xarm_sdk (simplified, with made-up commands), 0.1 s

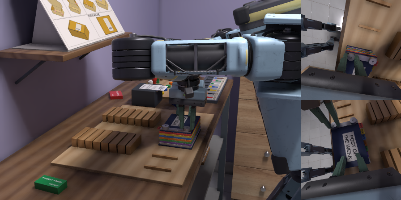R 337 -69 929, -1 58 -82, 100 1 0, 32. L 297 61 937, 0 0 -100, 100 2 0, 22. Base. Camera 73 1080 1357, 31 -90 -31, -95 -32 0
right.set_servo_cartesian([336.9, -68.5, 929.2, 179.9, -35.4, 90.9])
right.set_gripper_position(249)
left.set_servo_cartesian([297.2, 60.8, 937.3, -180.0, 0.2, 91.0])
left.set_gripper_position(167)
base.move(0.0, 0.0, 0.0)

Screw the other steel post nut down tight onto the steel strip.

right.set_servo_cartesian([337.2, -68.6, 926.9, 179.7, -35.0, 90.9])
left.set_servo_cartesian([297.1, 61.9, 936.6, -179.9, -0.3, 90.3])
left.set_gripper_position(95)
